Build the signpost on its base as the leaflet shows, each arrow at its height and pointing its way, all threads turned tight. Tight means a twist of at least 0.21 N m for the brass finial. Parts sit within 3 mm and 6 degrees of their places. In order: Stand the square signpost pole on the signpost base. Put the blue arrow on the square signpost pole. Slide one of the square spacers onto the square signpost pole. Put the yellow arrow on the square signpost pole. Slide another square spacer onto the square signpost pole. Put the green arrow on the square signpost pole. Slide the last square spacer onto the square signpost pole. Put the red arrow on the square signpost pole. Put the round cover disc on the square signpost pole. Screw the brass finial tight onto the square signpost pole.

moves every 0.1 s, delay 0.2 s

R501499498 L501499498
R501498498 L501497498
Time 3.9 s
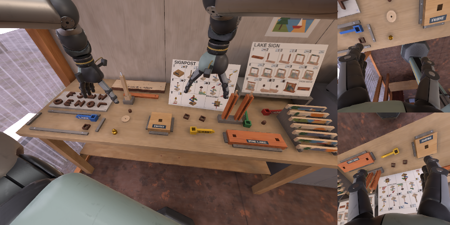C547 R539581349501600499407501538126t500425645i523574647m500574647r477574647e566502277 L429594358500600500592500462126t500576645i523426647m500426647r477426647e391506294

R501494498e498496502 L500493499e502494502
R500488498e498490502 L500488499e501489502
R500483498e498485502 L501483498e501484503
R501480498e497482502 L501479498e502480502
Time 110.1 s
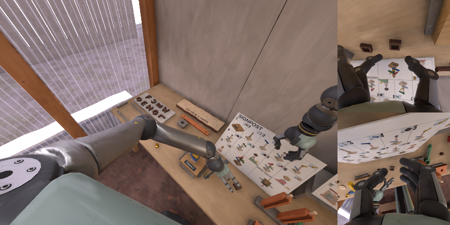C547 R633642317504600494555493417027t500477645i523522646m500522646r477522647e631540252 L582696313547587516462503592051t500535645i523398629m500466646r477399631e479605321

L503516501t500494499i500504503m500509499r500501500
L501511501t500499500i500499500m500501500r500498498e509502494
L501508500r500496496
L501504500r500497498
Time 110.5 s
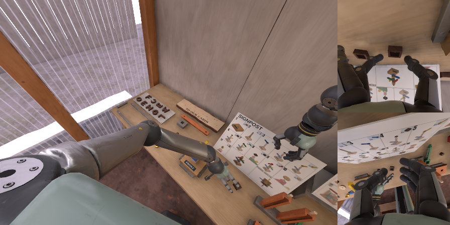C547 R633642317504600494555493417027t500477645i523522646m500522646r477522647e630540252 L585704314547587516462504592043t500532645i523399631m500471646r477401633e482607317

L499501500
Lt500501500r500496496
Lt500498500m500501500r500497497
Lt500495500m500505500
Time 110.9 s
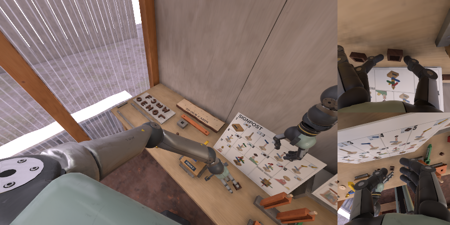C547 R633642317504600494555493417027t500477645i523522646m500522646r477522647e630540252 L585706314548586516462504592046t500533645i523397629m500469646r477400632e483608316

Lt500491500m500509500r500499499
Lt500489500m500511500
Lt500497499i500501501m500505499r500501501
Lt500500501i500501500m500499500r500500501
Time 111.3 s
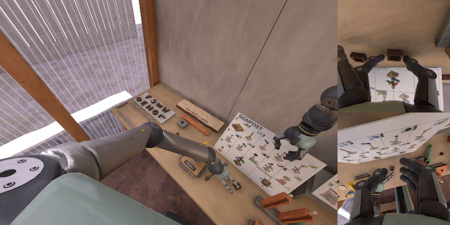C547 R633642317504600494555493417027t500477645i523522646m500522646r477522647e631540252 L585706314548586516462504592036t500528645i523397629m500474646r477397629e483608316

Lt500497499i500501501m500506498r500501501
Lt500492498i500506505m500512497r500505505
Lt500489497i500506505m500517495r500507506
L499496499i500506505r500508506
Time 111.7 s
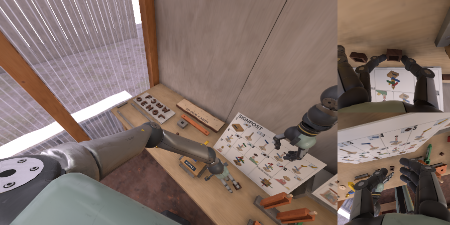C547 R633642317504600494555493417027t500477645i523522646m500522646r477522647e630540252 L585706314548586516462504592032t500526645i523398630m500476646r477397629e483608316

L498493499t500488496i500506505r500507505
L497489499i500507505r500507505
L497487499r500507504
L496486498t500489497i500507504r500507504
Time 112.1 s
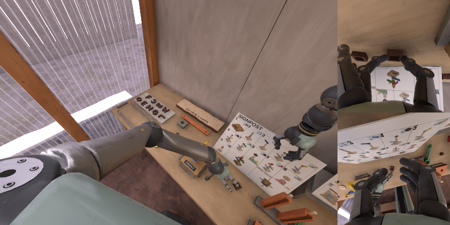C547 R633642317504600494555493417027t500477645i523522646m500522646r477522647e630540252 L585705314548586516462504592029t500525645i523404635m500478646r477406637e482607317

L496485497i500507504m500516495r500506504
L496486498i500507504r500507504
L496488498i500507504
L497492499i500506503r500503501
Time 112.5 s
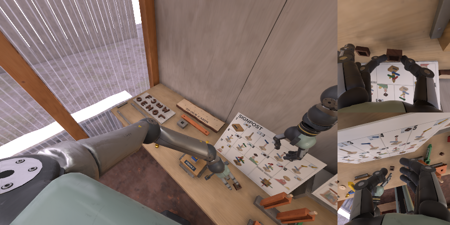C547 R633642317504600494555493417027t500477645i523522646m500522646r477522647e631540252 L584698313548586516462504592029t500524645i523414641m500478646r477414642e479605320

Lr500502501
L499499499
L499499499i500503501r500503501
hold
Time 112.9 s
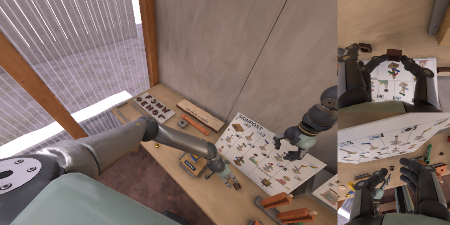C547 R633642317504600494555493417027t500477645i523522646m500522646r477522647e631540252 L583696313548586516462503592029t500524645i523420644m500478646r477419644e479604321

hold
L495490501500499500500
L492481502500498500500
L489474504500497500500
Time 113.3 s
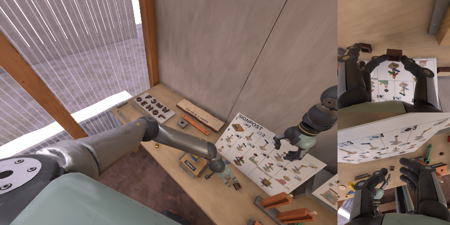C547 R633642317504600494555493417027t500477645i523522646m500522646r477522647e630540252 L583696313547586516462503592029t500524645i523423645m500478646r477422645e479604321

L486470504500497500500
L484463506500495500500e487486513
L482458506500494500500e488483513
L479453507500493501500e488482513
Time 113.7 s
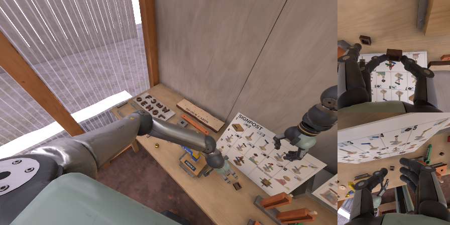C547 R633642317504600494555493417027t500477645i523522646m500522646r477522647e631540252 L577681316547586519456503590029t500524645i523423645m500478646r477422645e472599327

L476449508499492501500e488481513
L474448510499491501500
L472447512500491501500e490473513
L470450512500492501500e490459516
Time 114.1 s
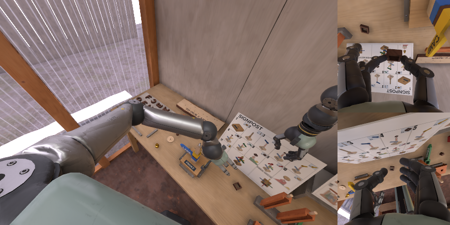C547 R633642316504600494555493417027t500477645i523522646m500522646r477522647e631540252 L568663320545586523448504585029t500524645i523423645m500478646r477422645e467593332

L468453513500492501500e488445518
L466464514500492501500e484441515
L465475515500494501500e477450510
L467491513499496501500e473472505
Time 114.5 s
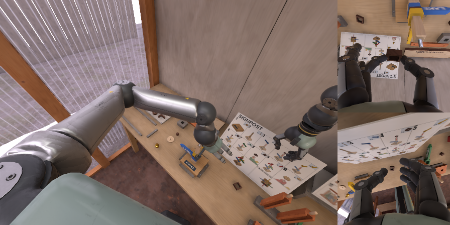C547 R633642316504600494555493417027t500477645i523522646m500522646r477522647e631540252 L556642326541586529439503579029t500524645i523423645m500478646r477422645e461576338

L472504510499497500500
L482513506500498500500
L492515502
L497510500
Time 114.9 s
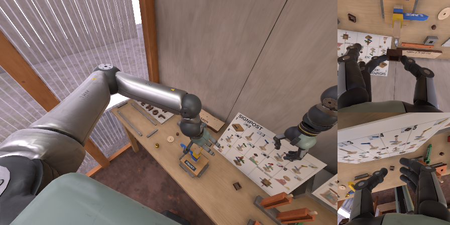C547 R633642317504600494555493417027t500477645i523522646m500522646r477522647e631540252 L543641331539587531434503575029t500524645i523423645m500478646r477422645e450563341

L499504499
hold
L499499499
hold
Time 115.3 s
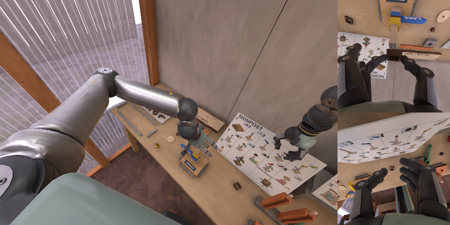C547 R633642316504600494555493417027t500477645i523522646m500522646r477522647e631540252 L542645332539587531434503575029t500524645i523423645m500478646r477422645e448566341

hold
L501500500
L503501500
L504502499
L503503499500500499500
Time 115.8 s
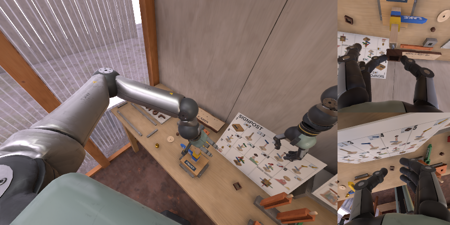C547 R633642316504600494555493417027t500477645i523522646m500522646r477522647e631540252 L543645332539587531434503575029t500524645i523423645m500478646r477422645e449567341

L501507499
L499511500
L498512499
L498510499
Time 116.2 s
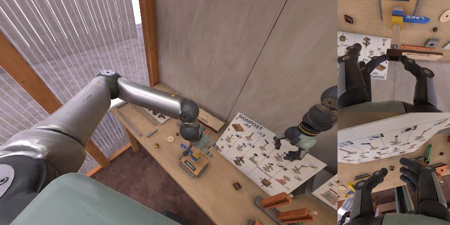C547 R633642316504600494555493417027t500477645i523522646m500522646r477522647e631540252 L545648332540586531434503575029t500524645i523423645m500478646r477422645e450569341

L498506499
L498505499
L498504499
L498504499
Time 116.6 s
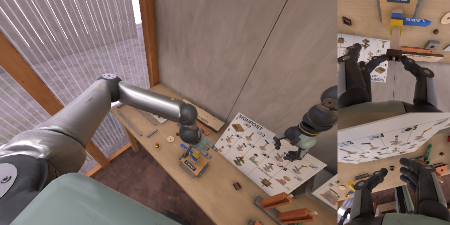C547 R633642316504600494555493417027t500477645i523522646m500522646r477522647e631540252 L544651332540586531434503575029t500524645i523423645m500478646r477422645e449571340

L499502500
hold
L499499499
hold
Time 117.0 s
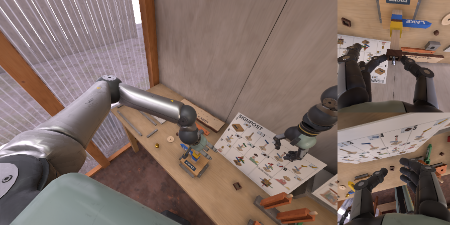C547 R633642316504600494555493417027t500477645i523522646m500522646r477522647e631540252 L544653332540586531434504575029t500524645i523423645m500478646r477422645e449572340

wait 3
L499501500
L499504499
L498506499
L498507499
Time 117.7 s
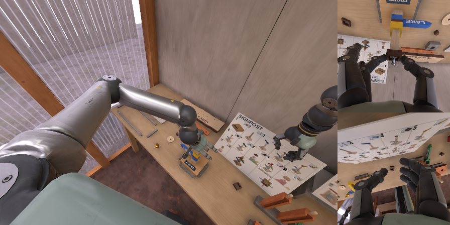C547 R633642316504600494555493417027t500477645i523522646m500522646r477522647e631540252 L544654332540586531434504575028t500524645i523423645m500478646r477422645e449573340

L498509499
L498511499e501503499
L499514499e501505499
L499517500
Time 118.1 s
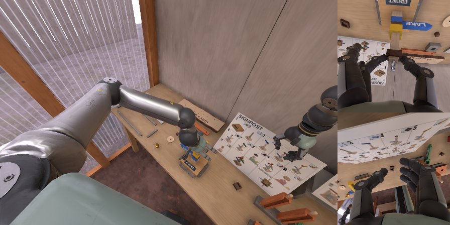C547 R633642316504600494555493417027t500477645i523522646m500522646r477522647e631540252 L544658332540586531434504575029t500524645i523423645m500478646r477422645e449575340

L498522499
L498524499
L498520500
L498514499
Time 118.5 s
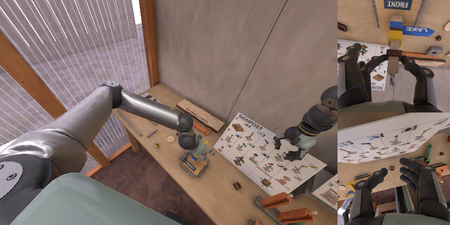C547 R633642316504600494555493417027t500477645i523522646m500522646r477522647e631540252 L544665332539587531434504575029t500524645i523423645m500478646r477422645e448579339

L499508499
L499504499
hold
hold
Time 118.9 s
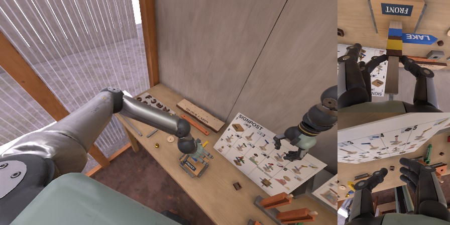C547 R633642316504600494555493417027t500477645i523522646m500522646r477522647e631540252 L544672332540586531434504575029t500524645i523423645m500478646r477422645e448583338

hold
Lt500495499m500509498
L498500500t500501500m500501500
Lm500499500
Lt500501500
Lt500501500m500499500
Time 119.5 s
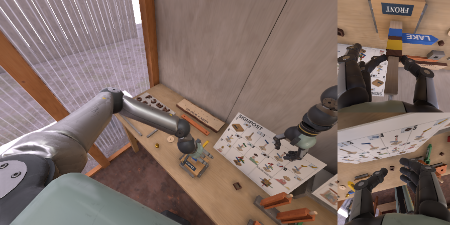C547 R633642317504600494555493417027t500477645i523522646m500522646r477522647e631540252 L544672332540586531434504575030t500524645i523423645m500477647r477422645e448583338

Lt500501500
Lt500505500i500498499m500495500r500498499
Lt500509500i500488494m500491500r500488493
Lt500507500i500483491m500492500r500486492
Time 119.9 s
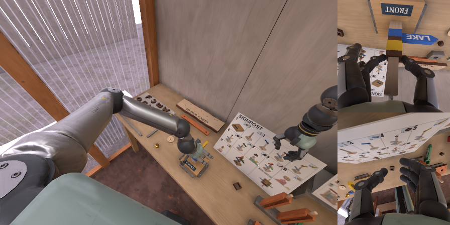C547 R633642316504600494555493417027t500477645i523522646m500522646r477522647e631540252 L544672332540586531434504575033t500526645i523423645m500475647r477422645e448583338

Lt500505500i500484490m500496500r500486492
Li500487491r500489493
Li500490492r500491493
Lr500491493
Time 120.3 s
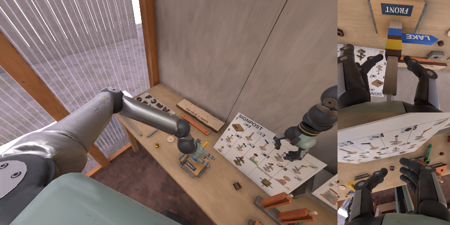C547 R633642316504600494555493417027t500477645i523522646m500522646r477522647e631540252 L544672332540586531434504575048t500533645i523407637m500468647r477408637e448583338

hold
Li500498498
hold
R499499498t500499500i500501500m500501500r500501500 L499498499
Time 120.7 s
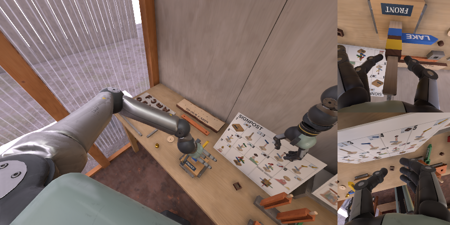C547 R633642316504600494555493417027t500477645i523522646m500522646r477522647e631540252 L544672332540586531434504575048t500534645i523398630m500468647r477398629e448583338

R501503492 L495492496
R505508485 L491485491
R509513478t500499500m500501500r500501500 L487480486
R512517472 L483477482e493487503
R514520466 L476475483500500501500
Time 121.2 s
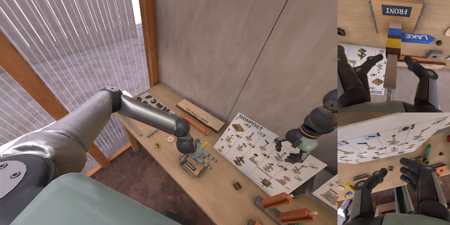C547 R635644313504600494555493417029t500476645i523523646m500522647r477522647e632541249 L542669330540586531434504575048t500534645i523398629m500468647r477398629e446582338

R516523463e515520471 L468474487499500502500
R518526458e515523466 L459476499497500503500
R520529454e514524461 L452480513495499505500
R521530452e511522461 L449484523493499507500
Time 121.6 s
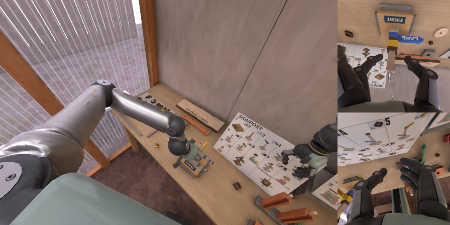C547 R642654298504600494555493417030t500475645i523523646m500523647r477523647e640549234 L530657324539587530434503575048t500534645i523398629m500468647r477398629e436573339

R521530452e508522462 L449486529492500508500
R521530453 L448488531492500508500
R521529454 L449489531492500509500
R519527459e500516471 L450489532491500509500e472483487
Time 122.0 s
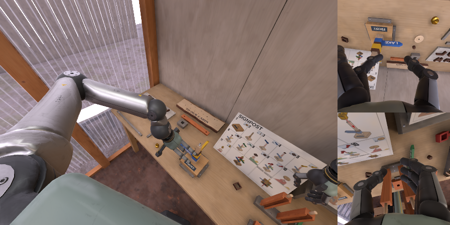C547 R650666280504600494555493417030t500475645i523523646m500523647r477523647e643556221 L511651333530592523433503574048t500534645i523398629m500468647r477398629e420566337

R516526464e500514478 L450489532491500509500e479484488
R513525470e499508487 L451490531492499508500e483488491
R510523478 L453491530493499508500e490486494
R505520487 L457491528494500507500e497479497
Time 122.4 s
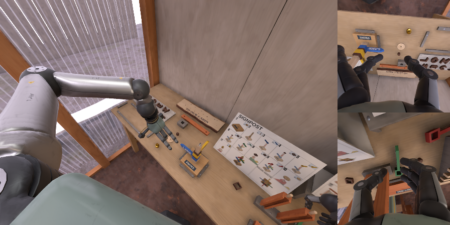C547 R659679262503600494555493417030t500475645i523523646m500523647r477523647e644562208 L489647348517598511433503574048t500534645i523398629m500468647r477398629e405559331

R501517495e499510504 L461492524495500506500e499477498
R499510499 L467493520496500505500e501480499
R499504498 L471494517497500504500e500487499
L478495513
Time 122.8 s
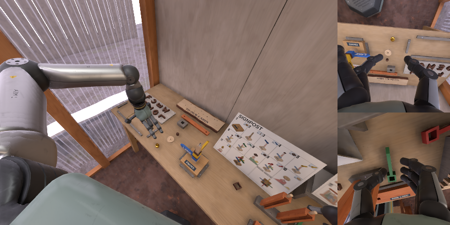C547 R662689256503600494555493417030t500475645i523523646m500523647r477523647e644567207 L469644361506600501432503573048t500534645i523398629m500468647r477398629e401550327

R499499499 L483496509499500502500
L489498505
R499499500 L495499502
hold
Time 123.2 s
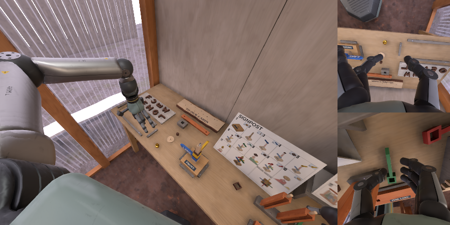C547 R662690256503600494555493417030t500475645i523523646m500523647r477523647e644567207 L461642366503600498432503573048t500534645i523398629m500468647r477398629e400548327

hold
hold
hold
hold
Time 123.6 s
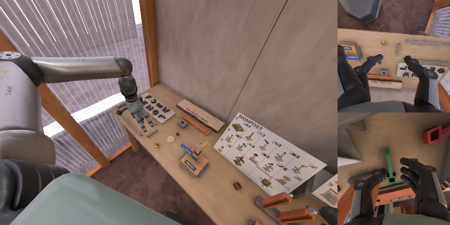C547 R662690256503600494555493417030t500475645i523523646m500523647r477523647e644567207 L459642367502600498432503573048t500534645i523398629m500468647r477398629e400548327

hold
hold
L500499499
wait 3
R498508502500499499500
R498518504 L499500499
R498524505
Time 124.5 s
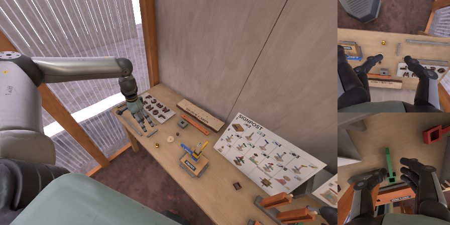C547 R662690256504600494555493417030t500475645i523523646m500523647r477523647e644567208 L460642367502600498432503573048t500534645i523398629m500468647r477398629e400548327

R498526505t500502500i500499500m500498500r500498500
R498525503500499500500t500503500m500499500
R498521501t500506498i500497499m500497499r500497499
R499516500t500501500i500500501m500499500r500499500
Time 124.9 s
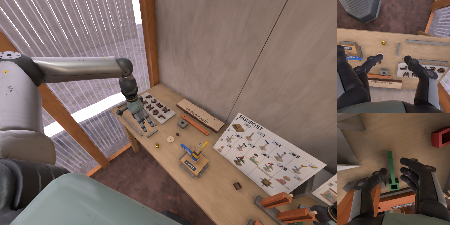C547 R662700258504600494556493417030t500476645i523523646m500523647r477523647e643572214 L460642367502600498432503573048t500534645i523398629m500468647r477398629e400548327

R499512499i500499500
R499506499
R499501499
hold
